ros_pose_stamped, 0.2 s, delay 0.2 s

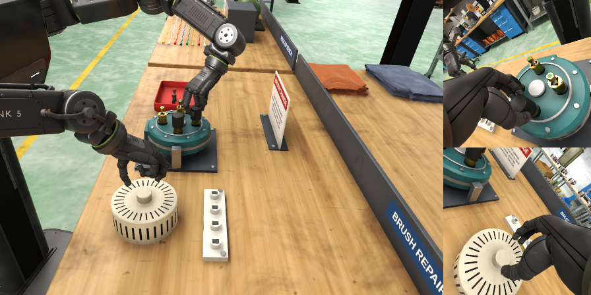R 506 -174 999, 0 0 -100, 82 58 0, 46, tips 12 10 104, 20 68 105, 6 69 105, -9 33 56, -18 32 50. L 542 121 1014, 0 0 -100, 60 80 0, 26, tips 13 -19 104, 20 -58 105, 5 -57 105, -9 -36 47, -18 -35 43. Base. Camera 731 -655 1435, -12 82 -56, 98 19 7
right_pose: {position: {x: 0.5061, y: -0.1738, z: 0.9985}, orientation: {x: -0.459, y: -0.888, z: 0.000, w: 0.002}}
right_gripper: {position: 0.0455}
right_thumb: {thumb_x: 0.0123, thumb_y: 0.0104, thumb_z: 0.1043}
right_index: {index_x: 0.0203, index_y: 0.0681, index_z: 0.1053}
right_middle: {middle_x: 0.0057, middle_y: 0.0689, middle_z: 0.1047}
right_ring: {ring_x: -0.0085, ring_y: 0.0334, ring_z: 0.0556}
right_little: {little_x: -0.0182, little_y: 0.0324, little_z: 0.0495}
left_pose: {position: {x: 0.5415, y: 0.1214, z: 1.0140}, orientation: {x: -0.318, y: -0.948, z: 0.001, w: 0.001}}
left_gripper: {position: 0.0257}
left_thumb: {thumb_x: 0.0133, thumb_y: -0.0192, thumb_z: 0.1044}
left_index: {index_x: 0.0201, index_y: -0.0576, index_z: 0.1050}
left_middle: {middle_x: 0.0051, middle_y: -0.0573, middle_z: 0.1051}
left_ring: {ring_x: -0.0085, ring_y: -0.0361, ring_z: 0.0469}
left_little: {little_x: -0.0183, little_y: -0.0348, little_z: 0.0425}
base: {forward: 0.0000, left: 0.0000, turn_left: 0.000}

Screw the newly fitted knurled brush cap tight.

right_pose: {position: {x: 0.5060, y: -0.1726, z: 0.9989}, orientation: {x: -0.459, y: -0.888, z: 0.000, w: 0.002}}
right_thumb: {thumb_x: 0.0123, thumb_y: 0.0103, thumb_z: 0.1043}
right_index: {index_x: 0.0203, index_y: 0.0683, index_z: 0.1053}
right_middle: {middle_x: 0.0057, middle_y: 0.0690, middle_z: 0.1047}
right_ring: {ring_x: -0.0086, ring_y: 0.0333, ring_z: 0.0556}
right_little: {little_x: -0.0180, little_y: 0.0324, little_z: 0.0493}
left_pose: {position: {x: 0.5418, y: 0.1236, z: 1.0135}, orientation: {x: 0.083, y: -0.997, z: -0.003, w: 0.002}}
left_gripper: {position: 0.0326}
left_thumb: {thumb_x: 0.0133, thumb_y: -0.0164, thumb_z: 0.1042}
left_index: {index_x: 0.0201, index_y: -0.0624, index_z: 0.1050}
left_middle: {middle_x: 0.0052, middle_y: -0.0624, middle_z: 0.1052}
left_ring: {ring_x: -0.0086, ring_y: -0.0363, ring_z: 0.0467}
left_little: {little_x: -0.0181, little_y: -0.0348, little_z: 0.0424}
base: {forward: -0.0001, left: -0.0001, turn_left: 0.000}
